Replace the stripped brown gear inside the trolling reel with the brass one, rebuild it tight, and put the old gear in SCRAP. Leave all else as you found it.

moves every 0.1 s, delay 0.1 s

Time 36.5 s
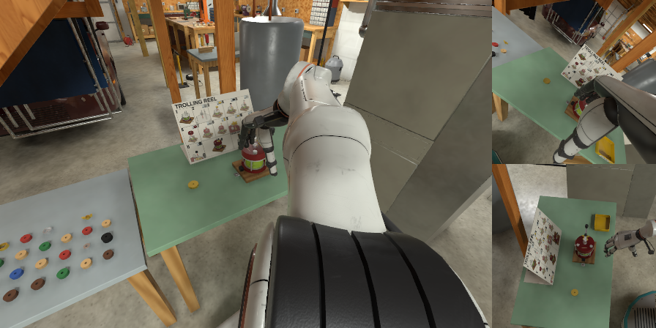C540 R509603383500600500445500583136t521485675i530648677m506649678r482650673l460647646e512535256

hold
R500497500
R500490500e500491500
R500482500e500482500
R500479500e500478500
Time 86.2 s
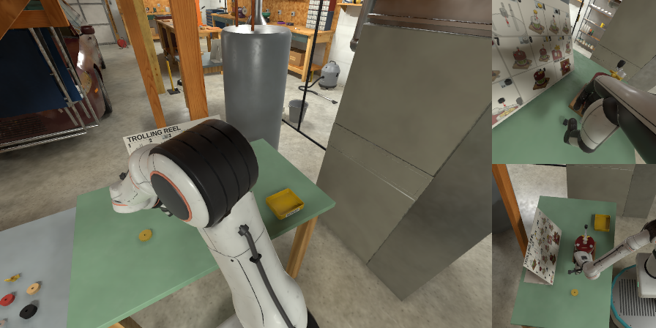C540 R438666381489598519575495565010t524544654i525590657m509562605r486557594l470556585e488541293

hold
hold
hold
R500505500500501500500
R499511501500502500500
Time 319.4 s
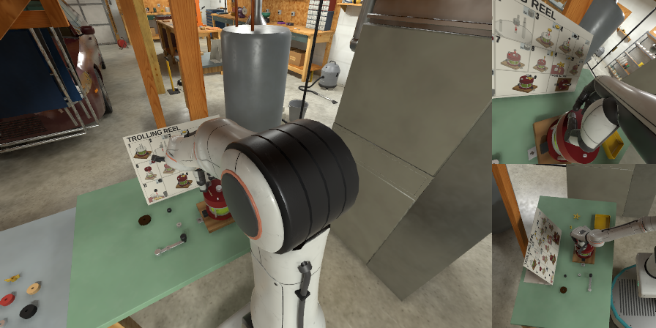C540 R464646395502600503520497598007t524546655i525587657m509562605r486557594l470556585e509535282

R501499500501480502500t500505500i500494500
R502499501501492502500
R501499501501499501500t500504500i501494499
Rt500498500i500499499
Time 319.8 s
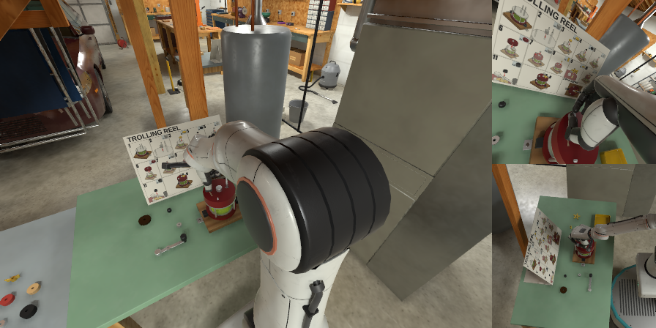C540 R464646395499600504495496600001t524550655i525582657m509562605r486557594l470556585e512534278

Rt501502498i501497498m500500499r500500499l501500499
Rt501505497i501494497m500500496r500500496l501500496
R501500499500508500500t501508497i501492496m500500495
R500500499500520500500m500500495r500500496l501501496
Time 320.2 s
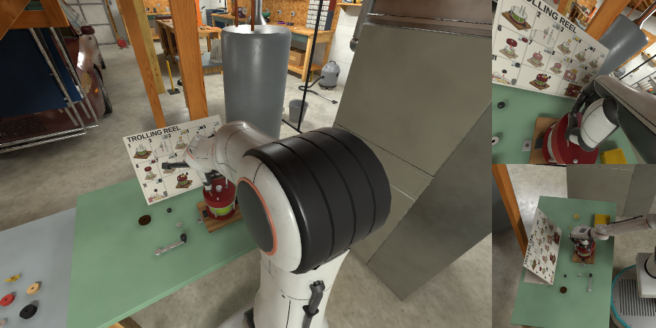C540 R464646395499600504497496600001t525549654i526581657m509562602r486557591l470556582e512534278

R500500498500531500500i502491496m500500495r500500496l501501496
R500500498500540500500m500500496r500500496
R500500499500544499500m500500496r500501496l500501497
R500500499500545499500t501508496m500500496r500501496l500501497
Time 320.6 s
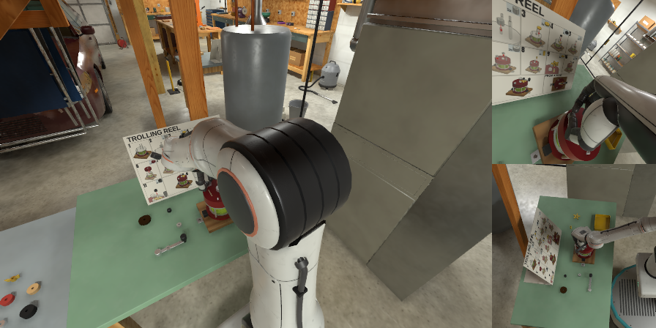C540 R464646395501600505546496588001t524549655i526581657m509562596r486557586l470557577e508535283

R499500499499545499500m500500496r500501496l500501497
R499500499499548500500m500501496r500501496l500501497
R499500499499550500500
R499500499498553501500m500502498r499502498l500501498
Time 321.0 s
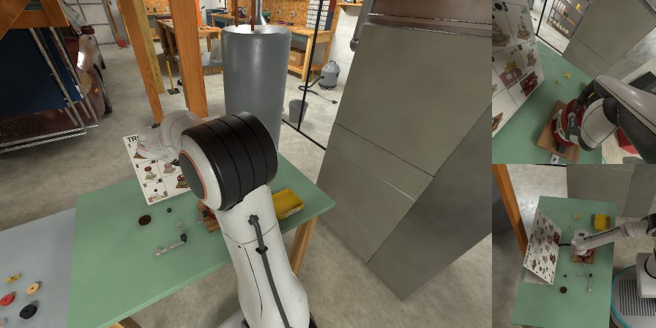C540 R464646395503600504593496536001t524549655i526581657m509563591r486558581l469559573e494541298

R499500499498555502500
R499500499499556503500
R499500499500555503500r500502499
R499500500501555503500
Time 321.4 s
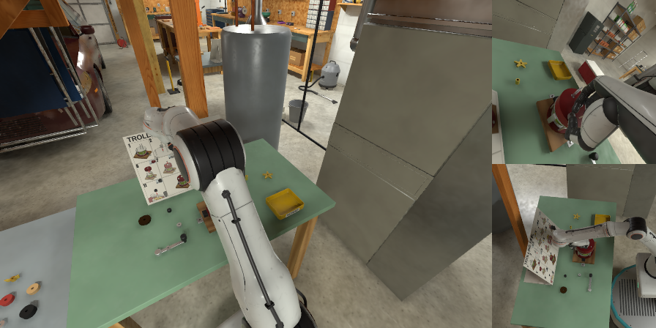C540 R464646394502600501589498454002t524549655i526581657m509564589r486560580l469559572e485553317

R499500500500556502500
R499500501499555502500
R499500501498551502500
R500500501498546502500
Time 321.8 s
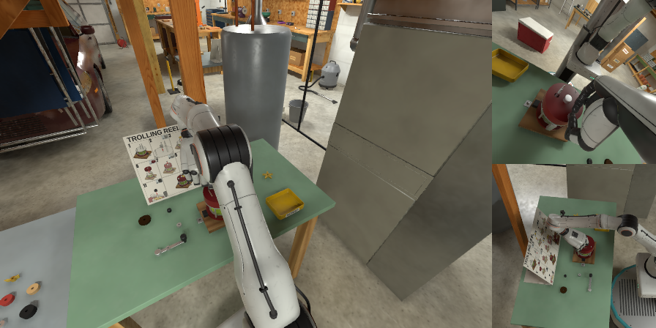C540 R463647394503600501526500404002t525549655i526581657m509564589r486561579l469559572e488562330

R500500501498539502500
R500500500499525502500
R500500500500510502500
hold
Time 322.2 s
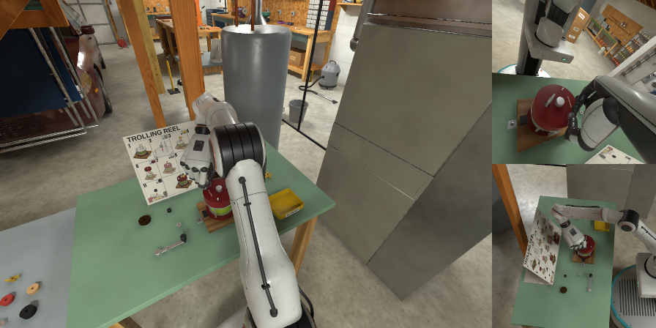C540 R463647395502600497477498403002t525549655i526581657m509564589r486561579l469559572e495562333

R500500499500500501500
R500500499500500501500
hold
hold
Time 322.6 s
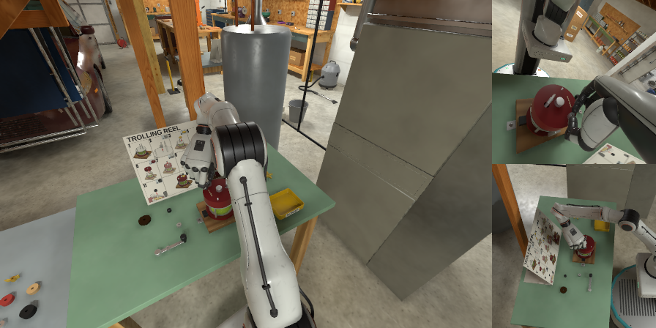C540 R463647395501600497477498403002t525549655i526581657m509564589r486561579l469559572e496562333

R500499499t500504498i500496498
Rt500499500i500501500
R500498499501491500500
R500498498501477500500t500498500i500502500
R500498497502465500500t500497500i500504500m500499502r500499501l500499501
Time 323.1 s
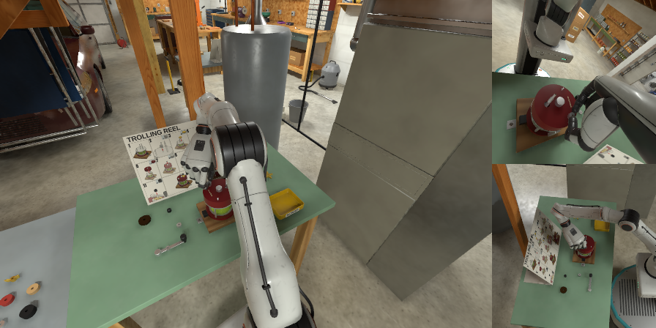C540 R463647395500600498482498402003t525549655i526581657m509564589r486561579l469559572e495562333

R501498498502456500500i499505500m500499507r500496504l501498505
R502498498502451499500t500499500m500499508r500497509l500498504
R502499498501446498500m499500509r500500507l501498508
R502498498500445497500t500501500m499499508r500499504l500499505
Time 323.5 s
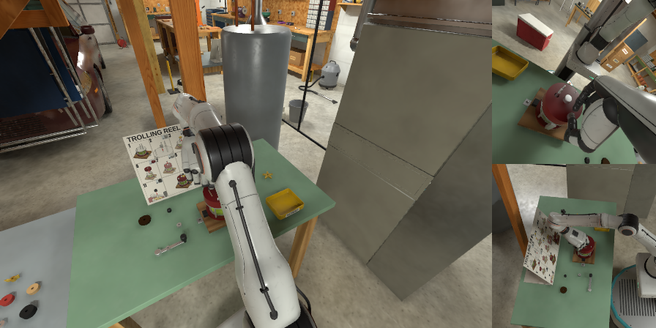C540 R463646394499600501544501410007t525546655i525587657m509563596r486558584l469557576e488560329

R501498499499443496500m500498506r500500503l500500504
R502498499499443496500m500500503r500500503l501500502
R502498499500444496500m500500502r500500503l501500502
R502498500501446497500i500500499r500500503l501500502
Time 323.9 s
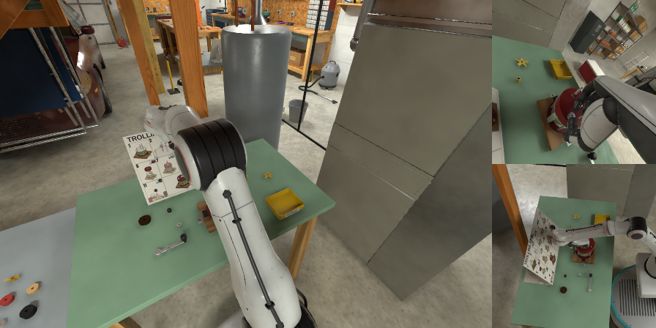C540 R464646394501600500597499475006t525547655i525587657m509561604r486558590l469556582e486551315

R502499501501448499500l500499502
R502498500501449499500r500499502
R502498499502451500500
R501499500501454501500
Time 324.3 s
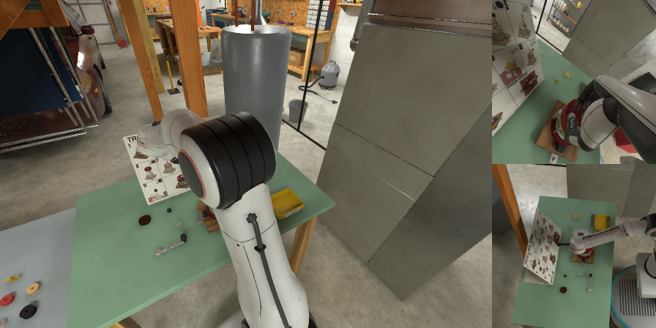C540 R464646395504600502584496553006t525547655i525587656m509561605r486557593l469555584e495540297

R502499500501455501500
R501499500501455501500
R501499500502459501500
R501500500501466502500
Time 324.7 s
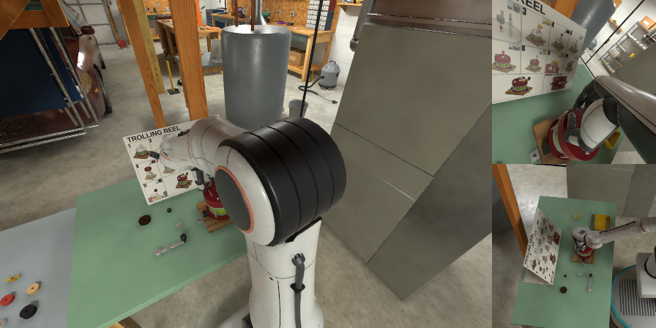C540 R464646395502600503531497595006t525547655i525587656m509561605r486557594l469555584e508535283

R501500500501478502500t500505500i501495500
R501499501502490501500
R501499500501498501500i500495500
Rt500498500i500495500
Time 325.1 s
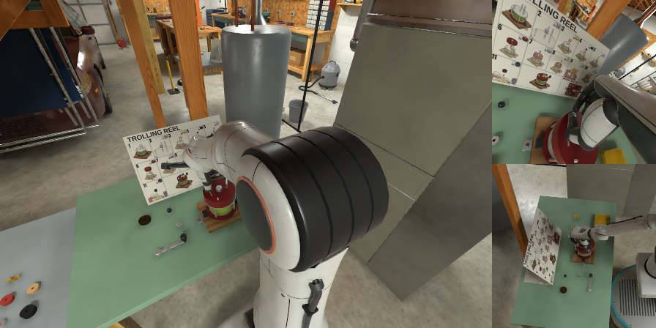C540 R464646395500600504495496600001t525550655i526584656m509561605r486557594l469555584e512534278

Rt500499499i500499500
Rt500503498i500497498m500501499r500501498l501500499
R501500499500506500500t501506497i501495496m500500496r500500496l501501496
R501500499500517500500t501508497i501493496m500500495r500500496
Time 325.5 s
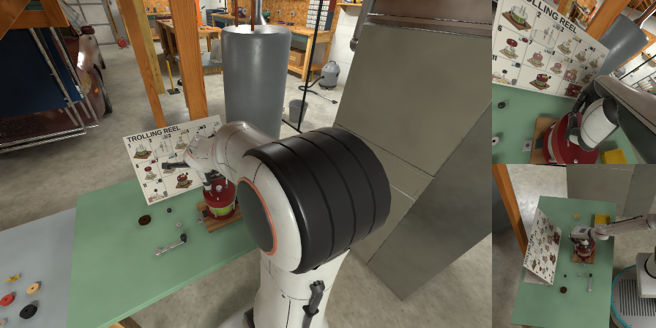C540 R464646395499600504495496600001t524549654i526582657m509561605r486557593l470555584e512534278

R501499499500529500500m500500495r500500496l501501496
R500499499500538500500i502492496m500500495r500500496l501501496
R500499499500543499500m500500496r499500496
R500499499500545499500t500508497m500500496r499501496l500501497
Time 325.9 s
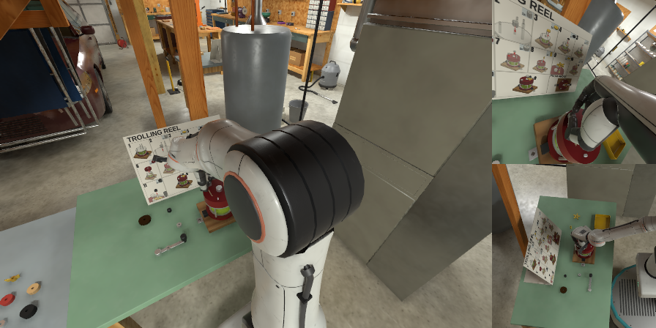C540 R464646395500600504535496593001t525550654i526582657m509562598r486557588l470557579e508535283

R499499499500546499500i501492496m500500496r500501496l500501497
R499500499499547499500t501509496m500500496r500501496l500501497
R499500499498550500500m500501496r500501497l500501497
R499500499498552501500
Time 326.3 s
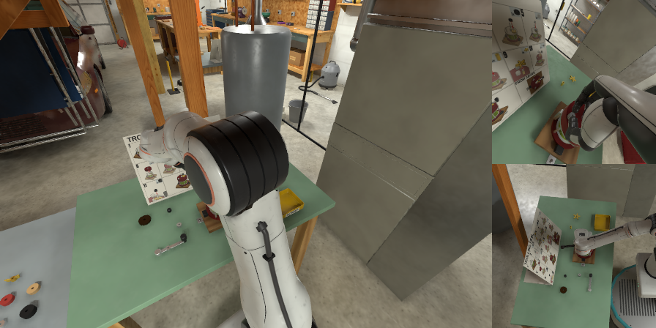C540 R464646395503600504588495548001t523549655i526581657m509562593r486558583l470558575e495540297

R500500499499554502500t502510495m500502498r499502498l500501498
R500500499499555503500
R499500499499556503500
R499501500500556503500r500502499
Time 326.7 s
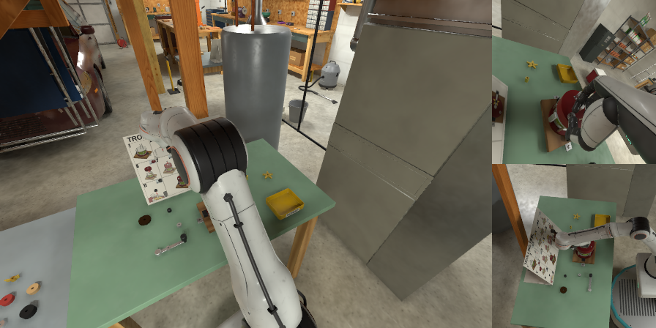C540 R464646394503600502595498469002t524550655i526581657m509564589r486560580l469559572e485552316

R499501500500556503500
R499501500499555502500
R500501501498552502500
R500500501498547502500
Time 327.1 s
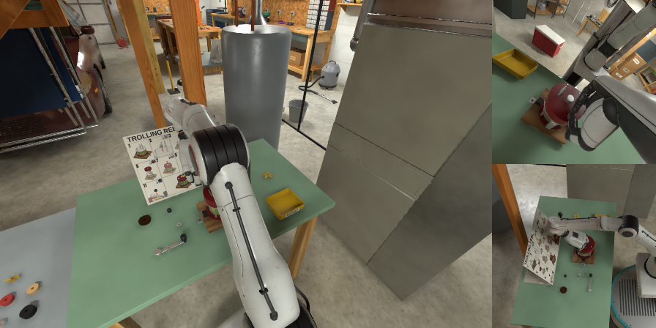C540 R463647394503600501539500408002t524549655i526581656m509564589r486561579l469559572e488562330

R500500501498540502500
R500500500499529502500
R500500499500514502500
R500500499
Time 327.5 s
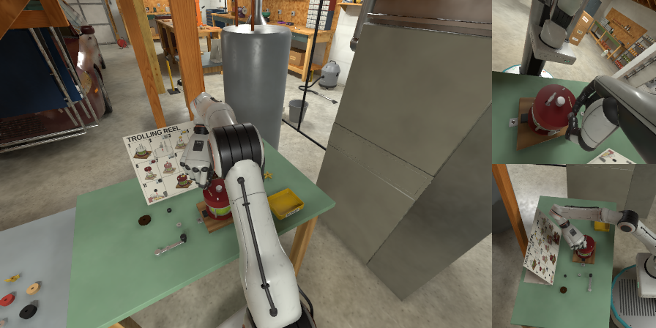C540 R463647395502600497480498402002t524550655i526581656m509564589r486561579l469559572e495562333

hold
hold
Rt501506498i500496499
R500499499500497501500t500501500i500499500
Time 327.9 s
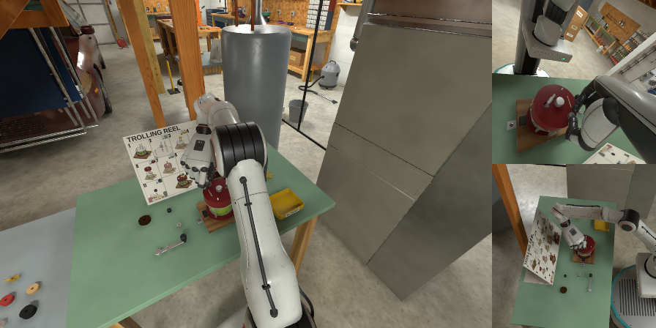C540 R463647395501600498477498403002t524550655i526581656m509564589r486561579l469559572e496561333

R501499498501486501500t500499500i500501500
R502500498502472500500t500498500i500502500
R501499498502460500500t500497500i500503500
R500498498502454499500i499504500m500499505r500499502l500499502
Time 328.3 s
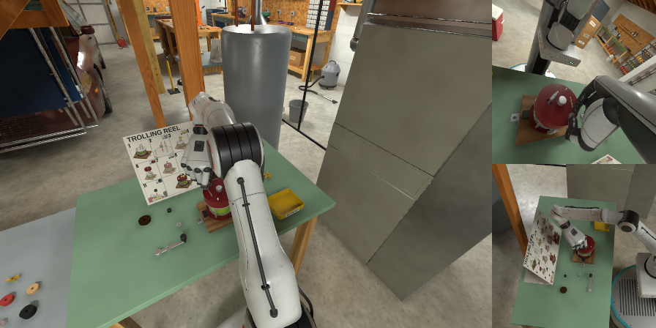C540 R464647394500600499499499400003t524549655i526582657m509564589r486561579l469559572e493562332

R501498498501449499500m500498510r500497509l501497507
R502499498500445498500m500497511r500498506l501498505
R502499500500444497500i500501500m500498506r500496506l501498507
R501498500499443496500m500499504r500497505l501499506
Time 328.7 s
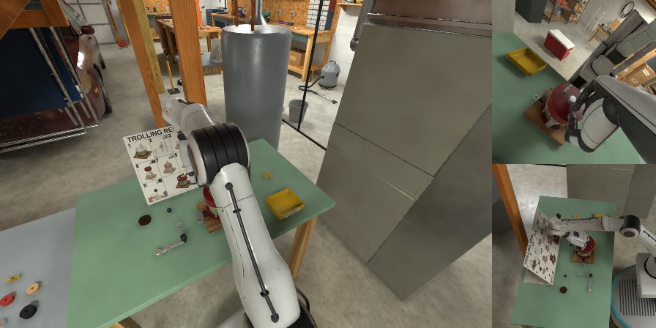C540 R464646394499600501568501427006t524546655i525586657m509561599r486559586l469557577e486558325

R501498500500444496500m500500503l501499506
R501498500500445497500r500500503l500500503
R503499502501445498500m500501502r500501502
R502499501501446499500m500501502
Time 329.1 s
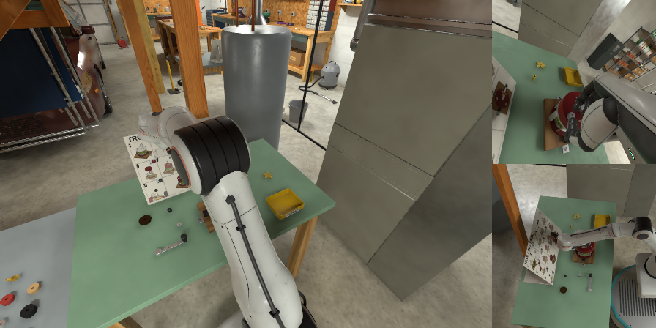C540 R464646395503600500600497503006t524546655i525587657m509560603r486556592l470555584e488547310

R501498499501451500500r500501502
R501498499501453500500
R501498499501453501500
R501499499501456501500
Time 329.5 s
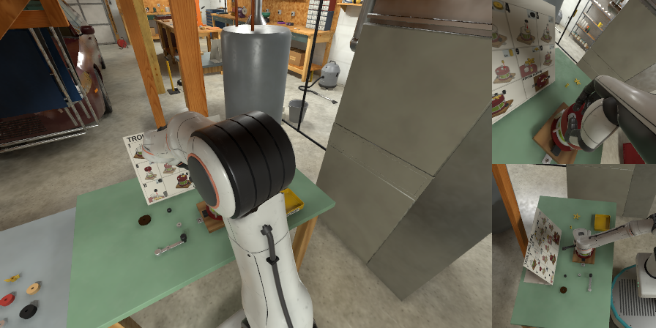C540 R464646395504600502569496573007t524546655i525587657m509561605r486557594l469556584e500538292

R501500500501456502500
R501500500501462502500
R501499500502470502500t500503500i500497500
R501499500502482502500t501505500i501495500
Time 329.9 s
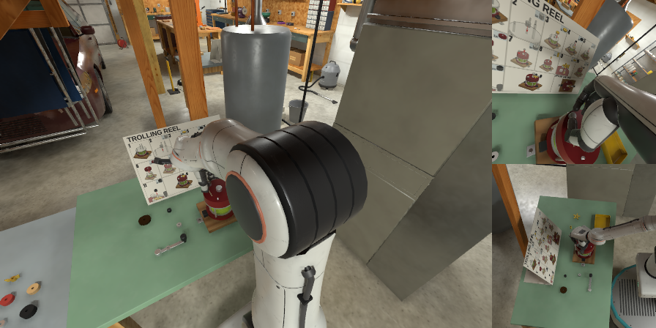C540 R464647395501600503511497599007t524546655i525587657m509561605r486557594l469556584e510534280

Ri501495500
Rt500504500i500495500
Rt500500499i500498499
R500500500t500503497i500496497m500501498r500501498l501500498
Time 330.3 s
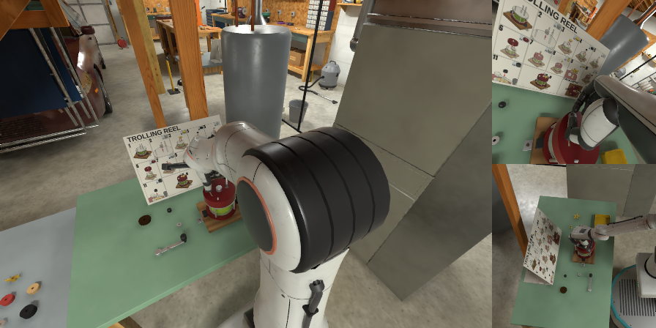C540 R464646395499600505495495600001t524550656i526583657m509561605r486557594l469556584e512534278

R500500500500501500500m500500497r500501496l501500497
R500500499500511500500t501505498i501495498m500500496r500500496l501501497
R501500499500523500500m500500496r500500496l500501497
R501500499500533500500t501506498i501494498m500500496r500501496l500501497
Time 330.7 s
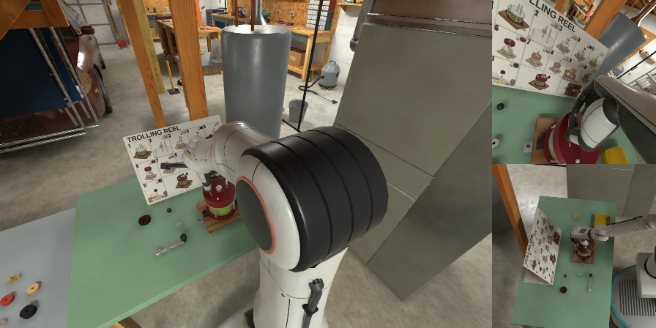C540 R464647395499600505502495600001t524550654i526582656m509562602r486557590l470556581e512534278

R500500499500540500500m500500496l500500497
R500500499500544499500t500507497i501493497r499501497l500500498
R500500499499546499500m500501497r499501497l500501498
R500500499499547499500t501509496i502492496
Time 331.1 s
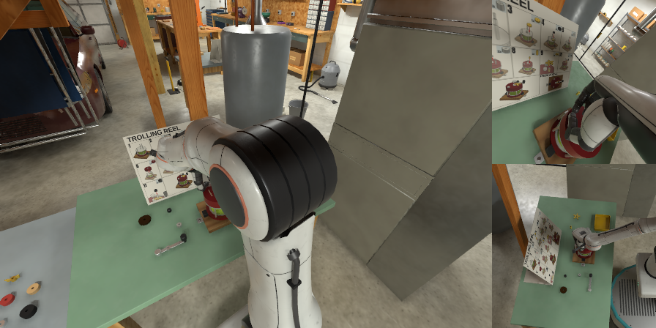C540 R464647395501600505556495583001t524549655i526582657m509562597r486558586l469557578e504536287

R500500499499549499500m500501497r500501498l501501498
R500500499498550500500t501510496i501491495r500501498
R500500500498554502500
R500500499499555502500t502511495i502489494m500500498r500501498l500500498
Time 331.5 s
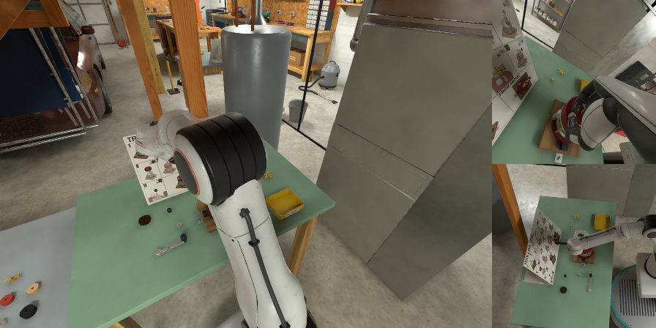C540 R464647395504600503597496522001t524550655i526582657m510563593r486559583l469558576e490544304

R500500499500556502500
R501501499500556503500t502512494i503488493m500501497r500501497l500501498
R500501499500555503500
R500501500500556502500
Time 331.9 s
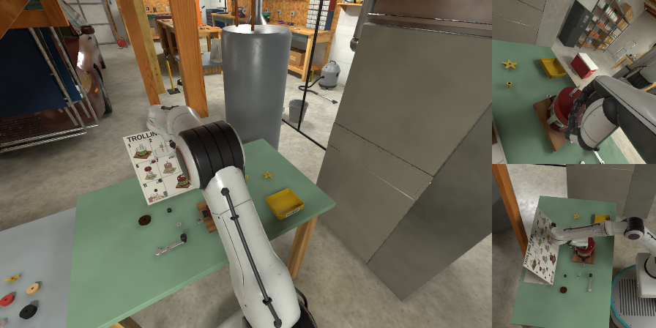C540 R464647394502600501581499442001t525550655i526582658m510563591r486560581l469559573e485557322

R500501500499554502500
R500501500498550502500
R500501500498544501500
R501501500498537501500
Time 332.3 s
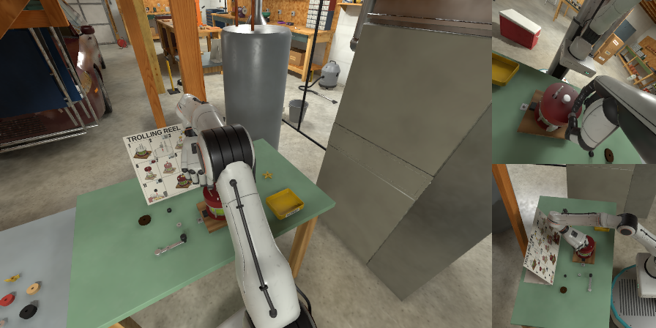C540 R463647394502600500513499401002t524550655i527581657m510564590r486561580l469559573e491563332

R501501500499523502500
R501500499500508502500
hold
hold
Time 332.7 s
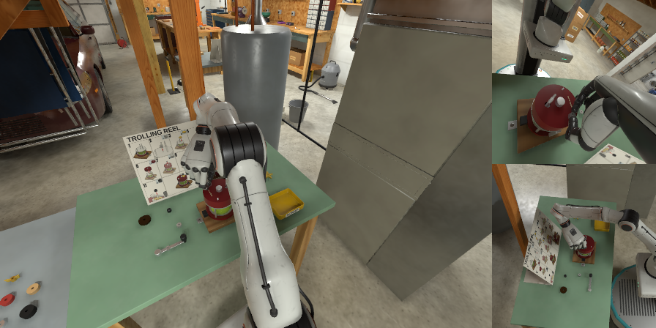C540 R463647395502600497477498403002t524550655i527582657m510564590r486561580l469559573e496562333

R500500499500500501500t501508497i500493496
R500499499500498501500t500501499i500499499
R500499498501486501500t500499500i500501500
R500498498502472500500t500498500i501502500
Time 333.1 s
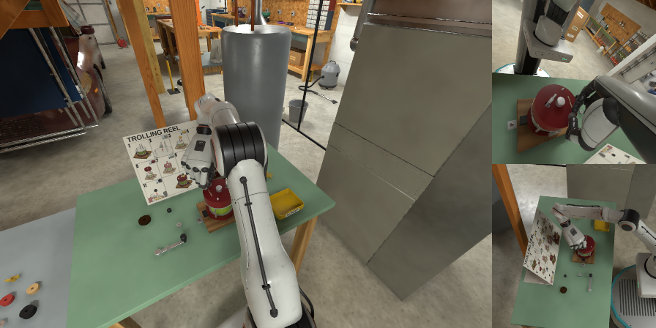C540 R463647395501600497478498402002t523550655i527582657m510564590r486561580l469559573e496562333

R501498498502461500500t500497500i500503500
R501498498502453499500t500497500i499505500m500499504r500499502l501498503
R501498498501448499500t501499500m500499508r500496505l501497504
R501498498500446498500i499502500m499500508r500498508l501496505
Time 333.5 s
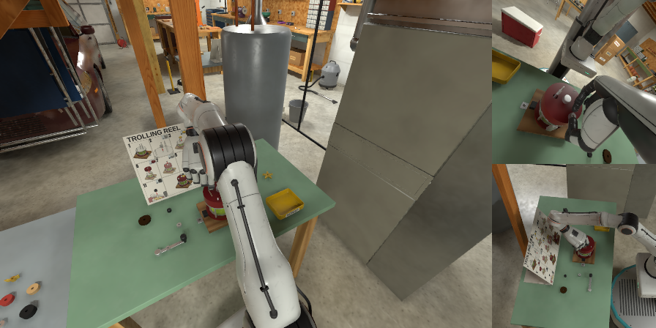C540 R464647394500600501533501406006t523547655i527585657m510564591r486560581l469559573e489561330

R501499499500445497500m499500508r500499505l501499507
R501499500499444496500i499500499m500499507r500500503l501500505
R501498500500444496500m500500503r500500503l500501504
R501498500501445497500m500500503r500500503l500500503
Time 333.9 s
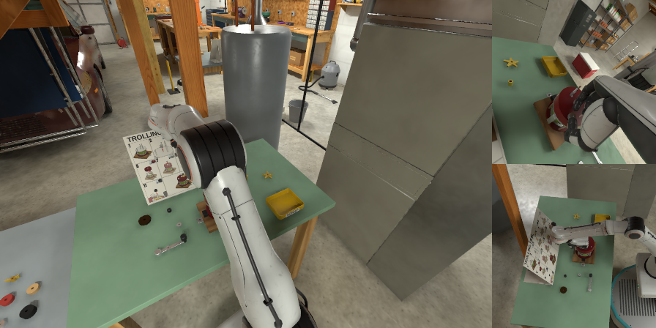C540 R464646394501600500593499463007t524547655i526587657m509563602r486558588l470556581e485553318

R504499503501445498500m500500502r500500503
R503499501500446499500r500500503
R501497499501450500500i500499500
R500498499501452500500m500500501
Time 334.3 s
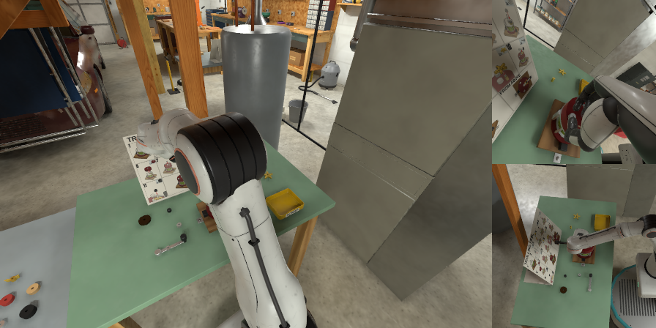C540 R464646395504600501590496543007t524547655i525588656m509562605r486557592l469556584e493542300

R501498499502454500500
R501499500502455501500
R501500499501456502500
R501500500501462502500
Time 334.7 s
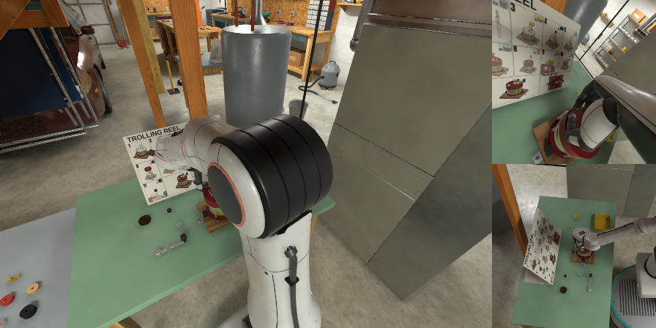C540 R464646395502600504540496592006t524547655i525587657m509562605r486557593l469556584e506535285

R501499500501469502500t500502500i500498500
R501499500501482501500t500505500i500495500
hold
Rt500504500i501495500
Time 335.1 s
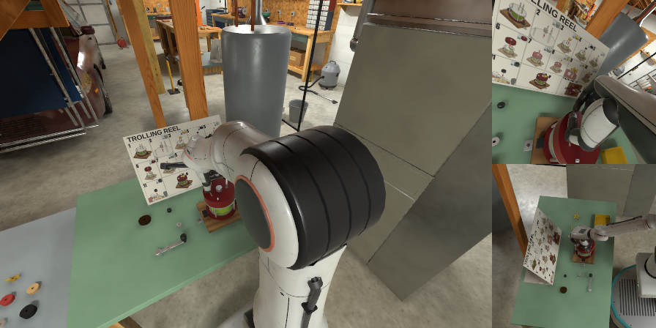C540 R464647395500600504496496600003t524549655i525585657m509562605r486557593l469556584e512534279

Rt500500499i500499499
Rt501503498i501496498m500500498r500500499l501500499
R501500500500501501500m500500496r500500497l501500497
R500500500500509501500t500504498m500500496r500500496
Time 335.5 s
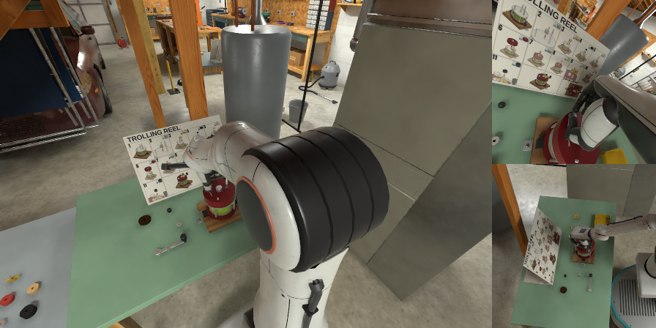C540 R464647395499600504496496600001t525550655i526582656m509562604r486557593l470556584e512534278

R500500499500520500500t500505497i500496498m500500496r500500496l500501497
R500500499500532499500t501506497i501495498m500500496r499501497l500501497
R500500499500541499500m500500496r499501497l500501497
R500500500500545499500t502506497i501494497m500500497r500501497l500501497
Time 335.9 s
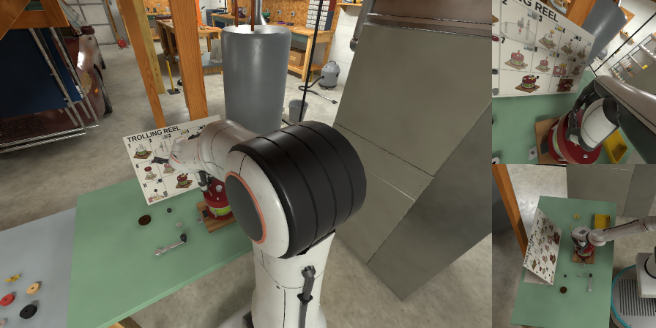C540 R464647395500600504532496595001t524550654i526582657m509562598r486558588l470557579e510535281

R500500500500545499500
R499500500499547499500t503508497i501493497m500500497r500501497l501500498
R499500500499548499500t503509496m500501497l501500498
R499500500498550500500t503510496i501492497m500501497r499501498
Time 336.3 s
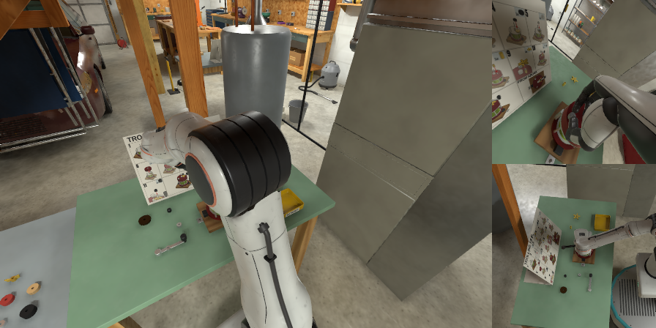C540 R464647395503600504586496551001t523549655i526581656m509562595r486559584l469558576e497539295

R499500500498551501500
R500501500499547501500t504512495i501491495m500500498r500501498l500501498
R500501500499538501500
R500501500499526502500t505513495i502489494m500500498r500502497l500501498
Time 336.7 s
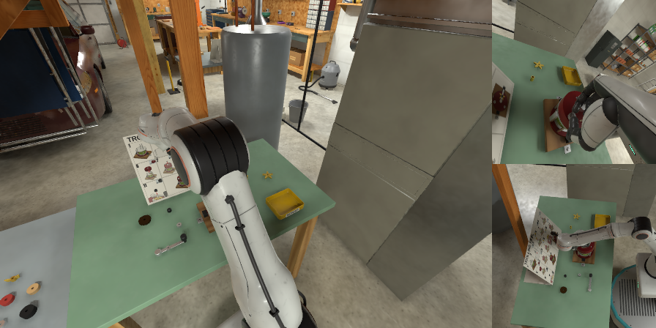C540 R464647394504600502598497482001t522550655i525582658m509563592r486560582l469558574e486549312

R501501500499512502500
Rm500501498
hold
hold
